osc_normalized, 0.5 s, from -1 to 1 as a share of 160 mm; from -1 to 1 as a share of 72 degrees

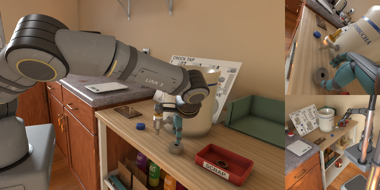R 555 -76 916, 0 0 -100, 47 88 0, 49, tips 13 8 104, 20 70 105, 6 71 105. Base. Camera 257 -519 1203, 35 89 -28, 93 -35 3

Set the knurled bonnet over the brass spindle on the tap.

[-0.003, -0.001, -0.017, 0.001, 0.001, 0.008, -0.22, 0.000, 0.000, 0.000, 0.000, 0.000, 0.000, 0.000, 0.000, 0.000, 0.000, 0.000, 0.000]
